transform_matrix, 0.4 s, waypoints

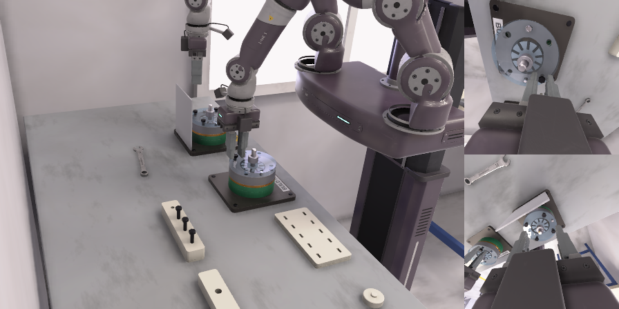R 348 -379 1053, 0 0 -100, -33 -94 0, 56. L 347 -88 949, 1 0 -100, 100 -2 1, 20. Base. Camera 829 889 1527, -38 -79 -47, -91 41 6
right matrix: 0.943 -0.333 0.000 0.348 -0.333 -0.943 -0.001 -0.379 0.000 0.001 -1.000 1.053; gripper: 0.056
left matrix: 0.023 1.000 0.011 0.347 1.000 -0.023 0.000 -0.088 0.000 0.011 -1.000 0.949; gripper: 0.020
base: 0.000 0.000 0.000

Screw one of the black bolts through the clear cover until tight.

right matrix: 0.943 -0.333 0.001 0.348 -0.333 -0.943 -0.002 -0.379 0.002 0.001 -1.000 1.053
left matrix: 0.029 1.000 0.011 0.347 1.000 -0.029 0.000 -0.088 0.000 0.011 -1.000 0.949; gripper: 0.000
